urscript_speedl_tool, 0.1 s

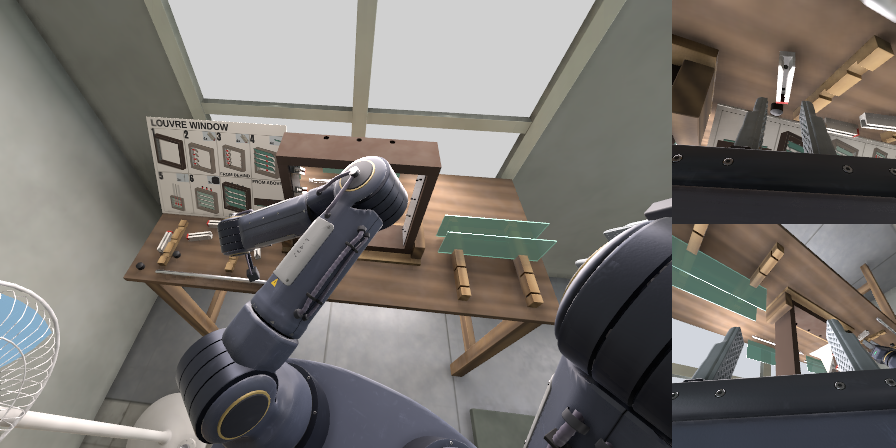R 401 373 246, -27 90 35, -80 0 -60, 81. L -233 686 478, -12 85 52, -97 0 -23, 31. Base. Camera 750, 0 78 62, 100 0 0

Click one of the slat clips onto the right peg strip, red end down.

speedl(in_tool([0.000, 0.000, 0.000, 0.00, 0.00, 0.00]), a=5) # right
rq_move(67) # right
speedl(in_tool([0.008, 0.000, 0.040, 0.00, 0.00, 0.00]), a=5) # left
rq_move(183) # left
set_base([0.000, 0.000, 0.00])
